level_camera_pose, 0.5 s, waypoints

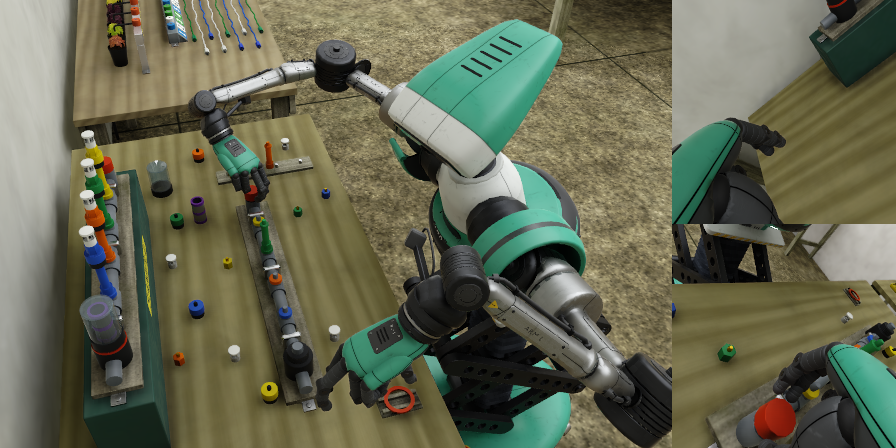R -199 924 1153, 5 100 -2, 73 -5 -68, 42, tips 15 18 124, 24 75 126, 6 75 125, -10 40 66, -21 39 60. L 38 729 494, 0 100 0, 96 0 27, 96, tips 15 12 123, 24 -105 124, 6 -106 125, -10 -40 66, -21 -39 59. Base. Camera 1001, 0 67 75, 100 1 0
R450731538505600498573495432042t500500500i500500500m500500500r500500500l500500500 L510682373500600500596500527096t500500500i500500500m500500500r500500500l500500500 B500500500

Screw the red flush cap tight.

R451731538505600503600495500042 Li499500500
